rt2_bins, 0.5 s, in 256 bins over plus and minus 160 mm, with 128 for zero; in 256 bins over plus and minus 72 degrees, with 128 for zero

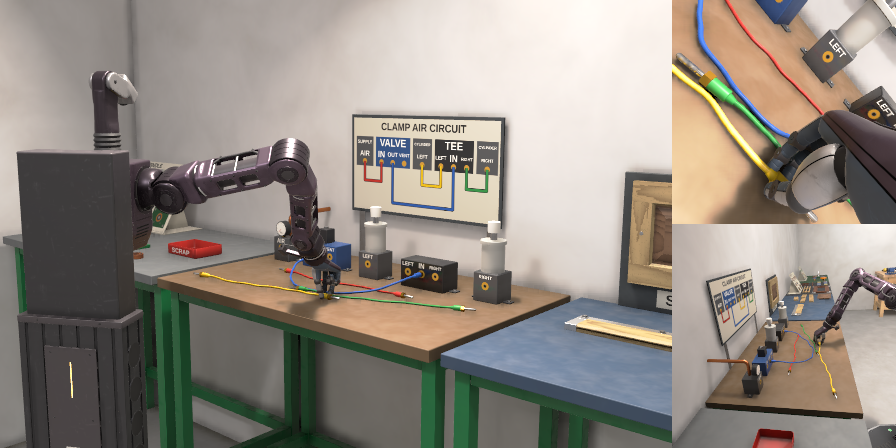R 310 -480 13, -1 -3 -100, 94 -33 0, 7, tips 12 29 105, 20 48 105, 3 48 106, -8 34 52, -18 34 47. Base. Camera -1728 -983 549, 96 22 -16, 22 -97 0

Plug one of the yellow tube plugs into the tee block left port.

0 127 128 158 109 113 129 255 128 128 128 128 128 128 128 128 128 128 128 127 128 128 126 128 128 128
